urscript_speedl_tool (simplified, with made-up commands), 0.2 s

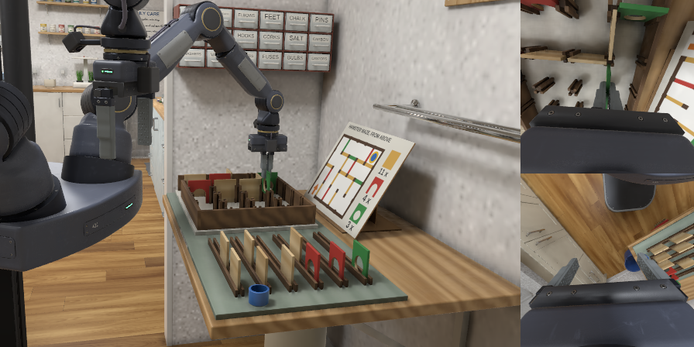R -193 140 774, 0 100 0, 22 0 98, 110. L 33 363 1569, 0 100 0, 96 0 27, 5. Base. Camera 1265, 1 22 97, 100 -4 0

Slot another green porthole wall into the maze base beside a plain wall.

right: speedl(in_tool([0.000, 0.000, 0.000, 0.00, 0.00, 0.00]), a=5)
right: rq_move(0)
left: speedl(in_tool([0.001, 0.004, 0.099, 0.00, 0.00, 0.00]), a=5)
left: rq_move(255)
set_base([0.000, 0.000, 0.00])
